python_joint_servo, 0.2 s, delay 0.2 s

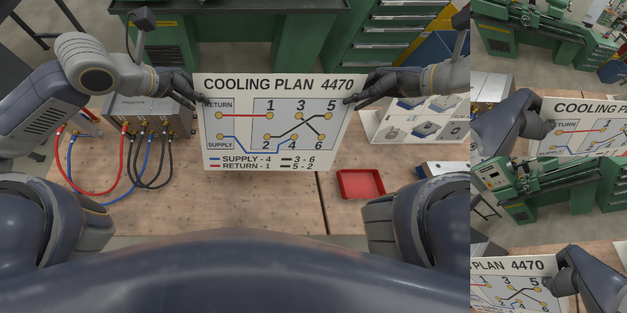R joints 94 88 -82 104 117 -65 39, 414 -290 1224, -13 75 -65, 92 -16 -37, 0, tips 15 40 124, 25 52 126, 3 52 125, -13 53 122, -28 49 109. L joints 62 77 -76 123 79 -67 92, 415 77 1223, -13 -75 -65, -92 -16 36, 0, tips 16 -40 124, 22 -52 125, 3 -53 125, -12 -53 122, -28 -50 109. Torso joints 742. Base. Head 0 66. Camera 93 -1 1579, 41 0 -91, 0 -100 0
right.servo_j([1.640, 1.529, -1.428, 1.819, 2.041, -1.141, 0.687])
right.gripper.move(0.000)
right.move_thumb(0.015, 0.040, 0.124)
right.move_index(0.025, 0.052, 0.126)
right.move_middle(0.003, 0.052, 0.125)
right.move_ring(-0.013, 0.053, 0.122)
right.move_little(-0.028, 0.049, 0.109)
left.servo_j([1.089, 1.345, -1.320, 2.147, 1.381, -1.166, 1.603])
left.gripper.move(0.000)
left.move_thumb(0.016, -0.040, 0.124)
left.move_index(0.022, -0.052, 0.125)
left.move_middle(0.003, -0.053, 0.125)
left.move_ring(-0.012, -0.053, 0.122)
left.move_little(-0.028, -0.050, 0.109)
torso.move(0.742)
base.move(0.000, 0.000, 0.000)
head.move(0.000, 1.150)

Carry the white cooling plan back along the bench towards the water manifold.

right.servo_j([1.641, 1.534, -1.427, 1.831, 2.039, -1.136, 0.699])
right.move_thumb(0.018, 0.068, 0.111)
right.move_index(0.020, 0.038, 0.120)
right.move_middle(0.005, 0.045, 0.122)
right.move_ring(-0.012, 0.048, 0.120)
right.move_little(-0.027, 0.049, 0.109)
left.servo_j([1.102, 1.344, -1.317, 2.152, 1.389, -1.168, 1.597])
left.move_thumb(0.018, -0.068, 0.110)
left.move_index(0.020, -0.037, 0.118)
left.move_middle(0.004, -0.045, 0.121)
left.move_ring(-0.011, -0.046, 0.119)
base.move(-0.013, 0.028, 0.000)
head.move(0.001, 1.149)
